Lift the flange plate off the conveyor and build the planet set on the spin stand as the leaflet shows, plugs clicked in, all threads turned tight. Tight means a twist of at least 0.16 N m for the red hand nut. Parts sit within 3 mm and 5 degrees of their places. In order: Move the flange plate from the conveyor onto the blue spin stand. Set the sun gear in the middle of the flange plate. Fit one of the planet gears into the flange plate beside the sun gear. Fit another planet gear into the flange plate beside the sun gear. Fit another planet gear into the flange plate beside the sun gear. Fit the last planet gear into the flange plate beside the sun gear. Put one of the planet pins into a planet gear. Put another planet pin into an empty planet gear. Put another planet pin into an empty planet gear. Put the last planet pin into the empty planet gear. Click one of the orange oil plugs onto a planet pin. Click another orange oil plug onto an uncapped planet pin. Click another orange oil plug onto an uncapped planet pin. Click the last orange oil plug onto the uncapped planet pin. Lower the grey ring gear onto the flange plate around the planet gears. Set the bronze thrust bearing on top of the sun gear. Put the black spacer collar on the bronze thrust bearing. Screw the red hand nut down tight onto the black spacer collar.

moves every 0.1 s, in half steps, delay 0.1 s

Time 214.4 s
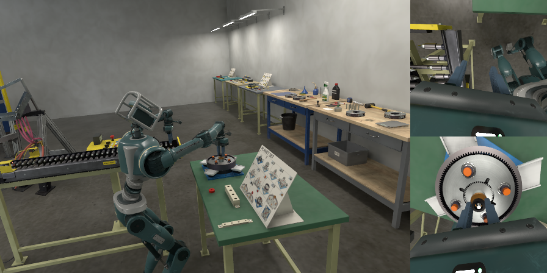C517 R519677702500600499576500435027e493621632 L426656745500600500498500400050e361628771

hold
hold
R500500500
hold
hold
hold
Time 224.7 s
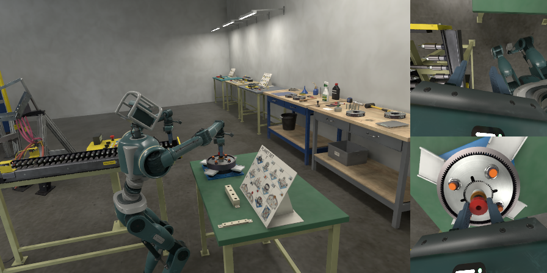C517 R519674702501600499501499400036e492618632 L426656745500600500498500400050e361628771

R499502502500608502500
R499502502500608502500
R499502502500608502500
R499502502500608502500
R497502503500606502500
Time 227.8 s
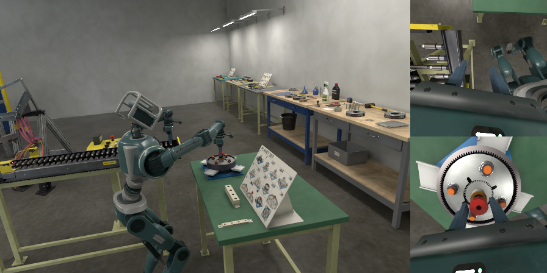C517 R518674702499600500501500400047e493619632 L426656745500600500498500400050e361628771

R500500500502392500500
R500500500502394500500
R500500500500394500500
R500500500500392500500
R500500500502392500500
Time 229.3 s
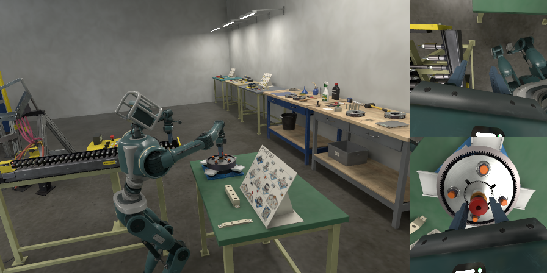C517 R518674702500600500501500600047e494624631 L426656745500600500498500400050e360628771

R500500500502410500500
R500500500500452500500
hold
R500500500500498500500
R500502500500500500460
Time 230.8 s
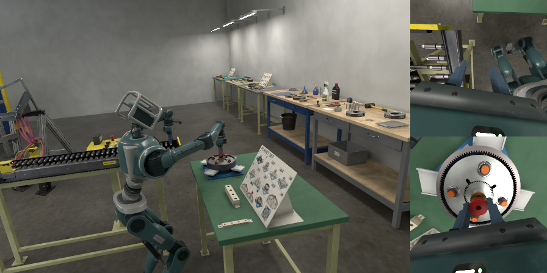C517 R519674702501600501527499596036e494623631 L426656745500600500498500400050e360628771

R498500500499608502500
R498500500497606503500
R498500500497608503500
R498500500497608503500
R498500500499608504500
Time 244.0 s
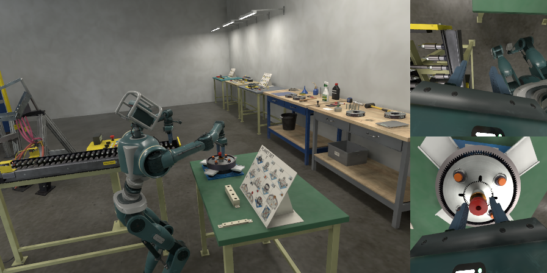C517 R518675702500600501451499587047e495625631 L426656745500600500498500400050e360628771

R500500500500500500460
R500500500500500500463
hold
R498500500500528500500
R498500500500572500500
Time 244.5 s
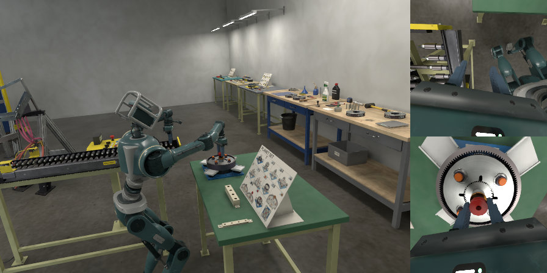C517 R519675702500600500453500588036e495625631 L426656745500600500498500400050e360628771

R498500500500598500500
R498500500498606500500
R498500500498608500500
R498500500498608500500
R498500500499606502500e497490505
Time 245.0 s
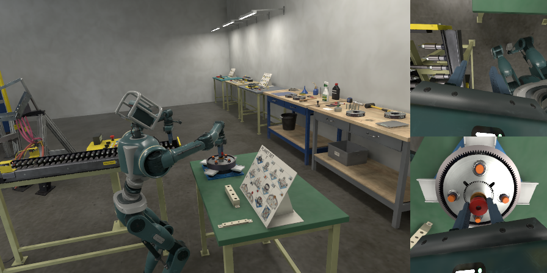C517 R519675702501600501542499591036e495624631 L426656745500600500498500400050e360628771

R498500500499608502500
R498500500497608503500
R498500500497606503500
R498500500497606503500
R498500500499608504500
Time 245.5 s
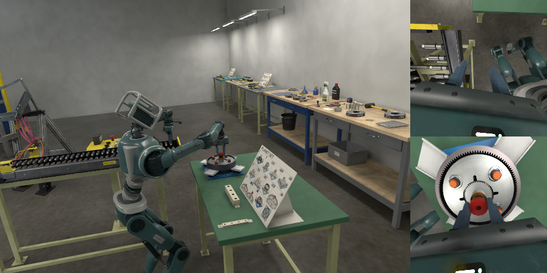C517 R519675702502600500600498503036e494622631 L426656745500600500498500400050e360628771

R499500502499608504500
R499500502499608504500
R499500502501608504500
R499500502501608504500
R499500502501608504500
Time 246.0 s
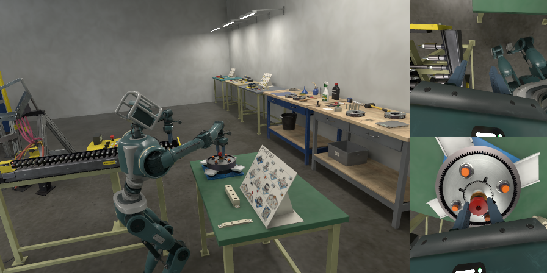C517 R519675702501600499564499423036e494621631 L426656745500600500498500400050e360628771

R499500502501608504500
R499500502501606504500
R499500502500606502500e496488501
R499500502500608502500
R499500502500608502500
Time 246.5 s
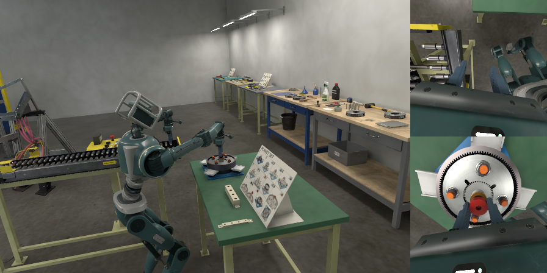C517 R519675702501600499469500405036e493619632 L426656745500600500498500400050e360628771

R499500502500608502500
R499500502500606502500
R499500502500606502500
R499500502500606502500
R499500502500580502500
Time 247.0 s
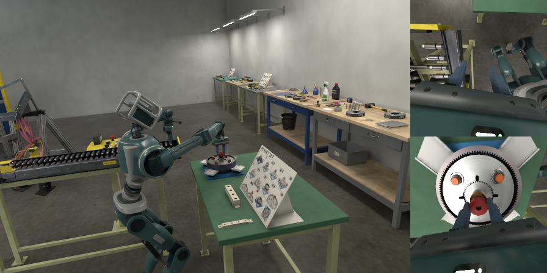C517 R519675702501600500403500475036e492617632 L426656745500600500498500400050e360628771

R499500502500536502500
hold
hold
R500500500500500500500
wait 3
R500500500500500500511
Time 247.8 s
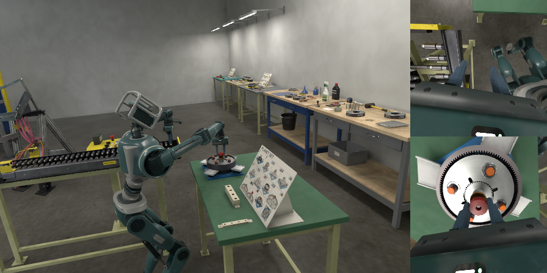C517 R519675702501600500400501502036e492616632 L426656745500600500498500400050e360628771

hold
hold
R500500500
R500500500500494500500
R500500500500458502500
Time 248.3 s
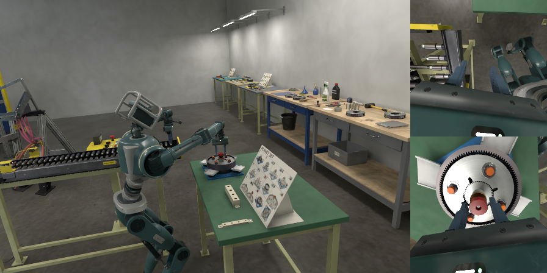C517 R519675702501600500400501500047e492616632 L426656745500600500498500400050e360628771

R498500500500418502500
R500500500502398500500
R500500500502394500500
R500500500502392500500
R500500500502392500500
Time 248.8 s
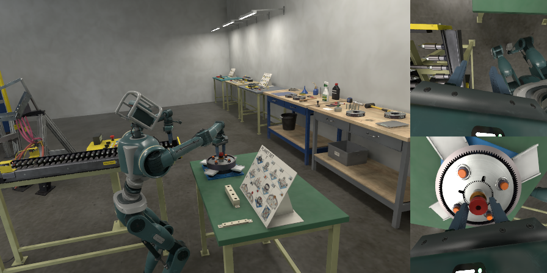C517 R518675702500600500430500429047e493618632 L426656745500600500498500400050e360628771

R500500500500394500500
R500500500500394498500
R500500502502392500500
R500500500502392500500
R500500500502392500500
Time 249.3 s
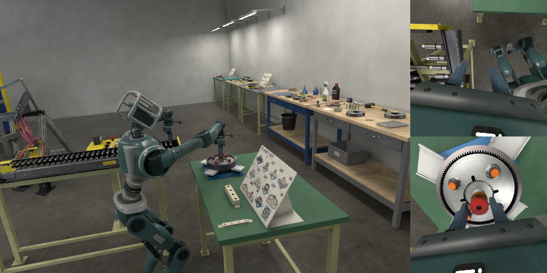C517 R518675702500600500533500406047e493621632 L426656745500600500498500400050e360628771

R500500500502394500500
R500500500502394500500
R502500500502392500500
R502500500502392500500
R500500500502394500500
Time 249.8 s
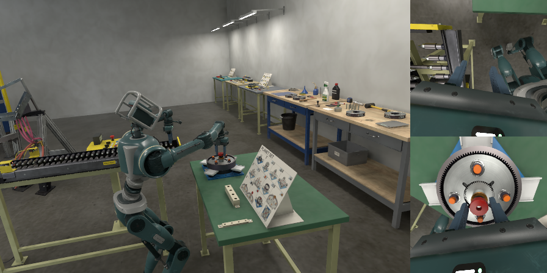C517 R518675702500600500595500468047e494622631 L426656745500600500498500400050e360628771

R500500498501394498500
R500500500500394498500
R500500500500394500500
R500500500502392500500
R500500500502392500500
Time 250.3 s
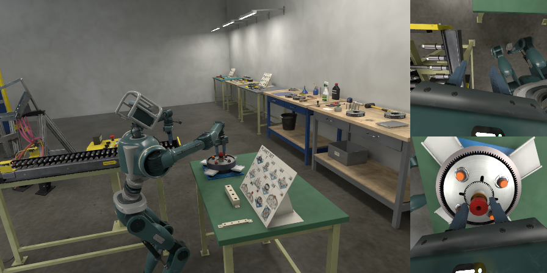C517 R518675702500600500578500562047e494624631 L426656745500600500498500400050e360628771

R500500500502392500500
R500502500500394500500
R500502500500394500500
R498500500502392500500e500494500
R500498500502396500500
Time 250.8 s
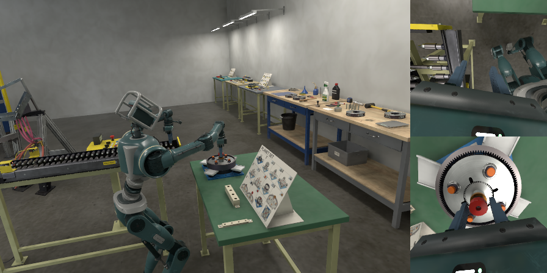C517 R518675702500600500479500598047e495625631 L426656745500600500498500400050e360628771

R502498500500434500500
R500502500500474500500
hold
R500500500
R500500500500502500460
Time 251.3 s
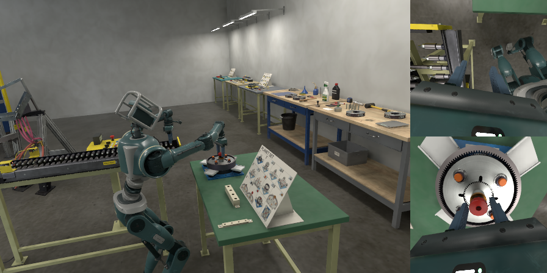C517 R518675702500600500450500587047e495625631 L426656745500600500498500400050e360628771

R500500500500502500460
R500500500500500500460
hold
R500500502500506500500
R500500502500540500500
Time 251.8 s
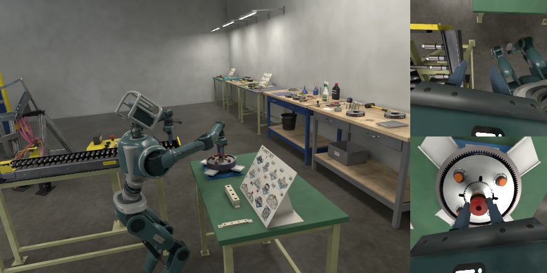C517 R518675702500600500452500588036e495625631 L426656745500600500498500400050e360628771

R500500502500582500500
R500500500498604500500
R500500500498608500500
R500500500498606500500
R500500500499608502500
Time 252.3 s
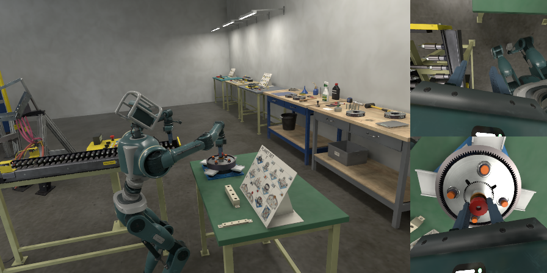C517 R518675702501600501538499592036e495624631 L426656745500600500498500400050e360628771

R500500500499608502500
R500500500497608503500
R500500500497608503500
R500500500497606503500
R498500500499608502500
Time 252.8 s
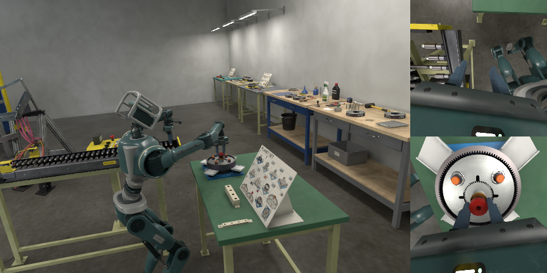C517 R519675702501600500598499517036e494623631 L426656745500600500498500400050e360628771

R498500500499608504500
R498500500499606504500
R498500500499608504500
R498500500499608504500
R498500500499608504500
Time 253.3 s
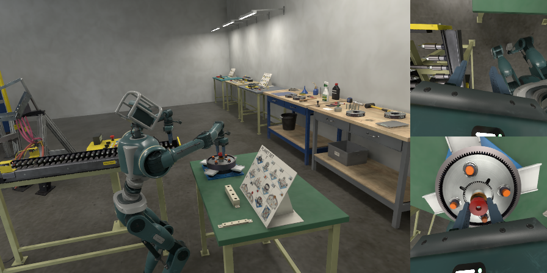C517 R519675702502600500574499433036e494622631 L426656745500600500498500400050e360628771

R498500500501608504500
R498500500500608502500
R498500500500606502500e498490500
R499500502500606502500
R499500502500608502500
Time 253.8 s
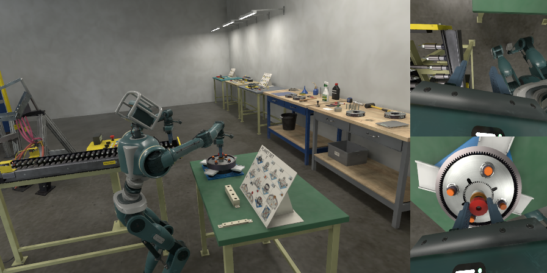C517 R519675702501600499483499401036e493620632 L426656745500600500498500400050e360628771

R499500502500606502500
R500500500500472500500
hold
hold
hold
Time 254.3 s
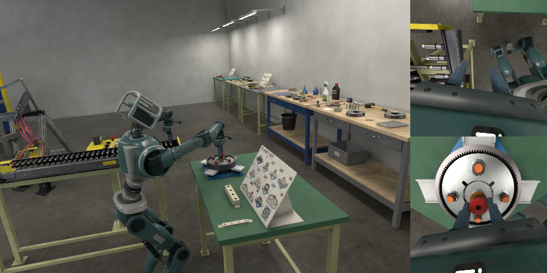C517 R518675702500600499466500406036e493620632 L426656745500600500498500400050e360628771

hold
R504500499500518498500
R504500499500534500500
R504500499500526500500
hold
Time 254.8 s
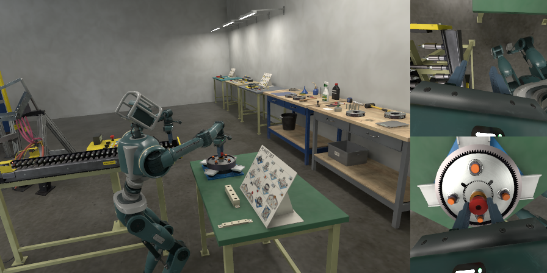C517 R518675702500600500454500411036e493620632 L426656745500600500498500400050e360628771

hold
R504500499500504498516
hold
hold
hold
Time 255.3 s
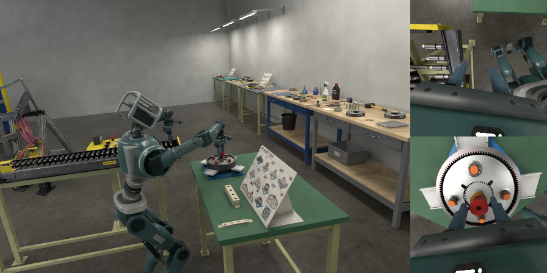C517 R519675702501600500452500412052e493619632 L426656745500600500498500400050e360628771

R500496500
R500478500
R499456496500498500518
R495448479500488500500
R491450455500478500500
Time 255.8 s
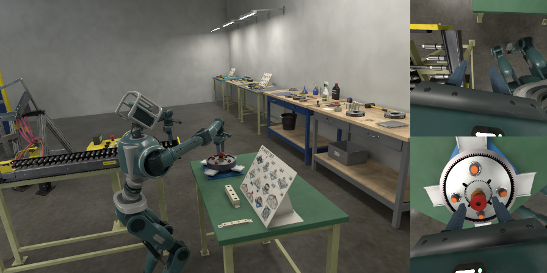C517 R518669701501600499453500412062e493617631 L426656745500600500498500400050e360628771

R485454423500464500500
R478460398500450500500
R477466384500442500500
R475474378498440500500
R475480376499440502500
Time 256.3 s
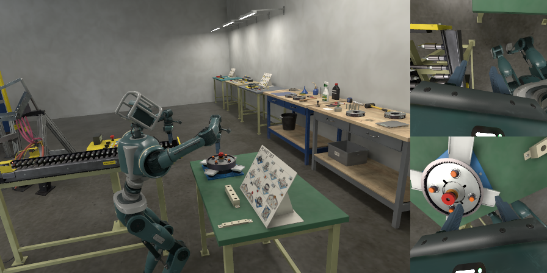C517 R512658674502600500498500400070e499609600 L426656745500600500498500400050e360628771

R475484376499438502500e497502377
R474488375500438500500
R472492375498438500500
R475498376498438500500
R475502378498440500500
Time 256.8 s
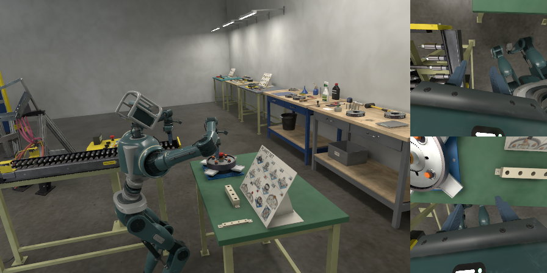C517 R506655644501600501548500413070e497611573 L426656745500600500498500400050e360628771

R476504382498442500500
R477504392498446500500
R482504414498458500500
R487502441499470502500
R494502469499484502500
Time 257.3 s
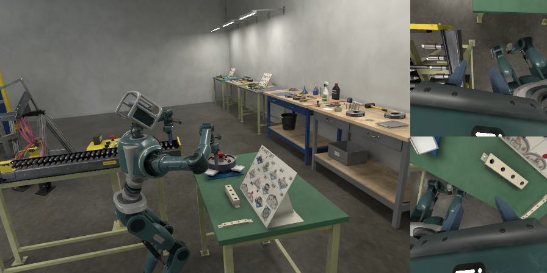C517 R499656617501600501583500444070e486622547 L426656745500600500498500400050e360628771

hold
hold
hold
hold
hold
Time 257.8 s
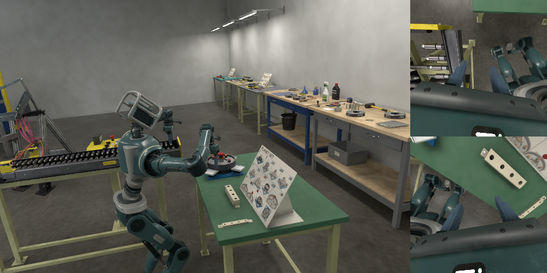C517 R499656614500600501585500448070e484623544 L426656745500600500498500400050e360628771

hold
hold
hold
hold
hold
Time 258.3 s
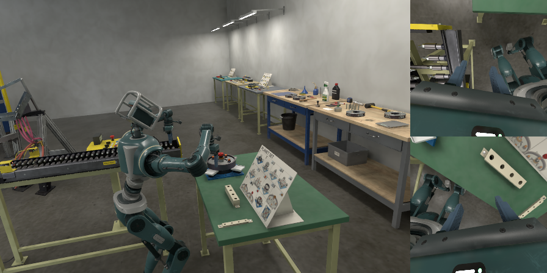C517 R499656614500600501585500447070e484623544 L426656745500600500498500400050e360628771

done
